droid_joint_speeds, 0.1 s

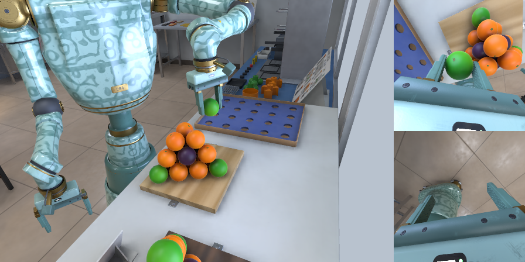R joints 5 -1 8 85 32 -105 25, 360 -283 767, 0 0 -100, 0 -100 0, 110. L joints 75 43 -83 107 108 -109 100, 437 198 1039, 4 4 -100, 2 -100 -4, 53. Torso joints 451. Base. Camera 1024 -159 1385, -75 39 -53, 49 87 -6

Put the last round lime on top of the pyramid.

[0.00, 0.00, 0.00, 0.00, 0.00, 0.00, 0.00, 0.00, 0.02, -0.59, -0.03, -0.40, 0.06, -0.02, -0.28, 0.54, 0.000, 0.000, 0.000, 0.00]
